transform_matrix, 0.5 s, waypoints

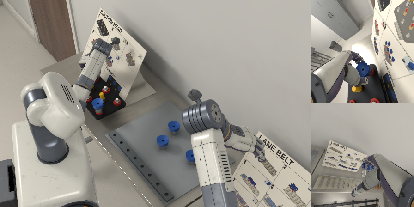R 500 -117 519, 0 0 -100, 100 0 0, 96, tips 15 -12 123, 21 106 124, 4 106 125, -13 107 122, -28 104 102. L 249 828 104, 0 0 -100, 53 -85 0, 43, tips 15 -17 124, 24 -75 125, 6 -74 125, -10 -40 66, -21 -39 59. Base. Camera 122 -775 1445, 18 69 -70, 96 -28 -3
right matrix: -0.001 1.000 0.000 0.500 1.000 0.001 -0.001 -0.117 -0.001 0.000 -1.000 0.519; gripper: 0.096; thumb: 0.015 -0.012 0.123; index: 0.021 0.106 0.124; middle: 0.004 0.106 0.125; ring: -0.013 0.107 0.122; little: -0.028 0.104 0.102
left matrix: 0.848 0.530 0.003 0.249 0.530 -0.848 0.000 0.828 0.002 0.002 -1.000 0.104; gripper: 0.043; thumb: 0.015 -0.017 0.124; index: 0.024 -0.075 0.125; middle: 0.006 -0.074 0.125; ring: -0.010 -0.040 0.066; little: -0.021 -0.039 0.059
base: 0.000 0.000 0.000

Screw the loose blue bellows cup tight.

right matrix: 0.000 1.000 0.000 0.500 1.000 0.000 -0.001 -0.117 -0.001 0.000 -1.000 0.519
left matrix: 0.946 0.325 -0.001 0.249 0.325 -0.946 -0.004 0.828 -0.002 0.003 -1.000 0.103; gripper: 0.024; thumb: 0.016 -0.041 0.119; index: 0.023 -0.063 0.123; middle: 0.006 -0.063 0.122; ring: -0.010 -0.040 0.061; little: -0.020 -0.040 0.056
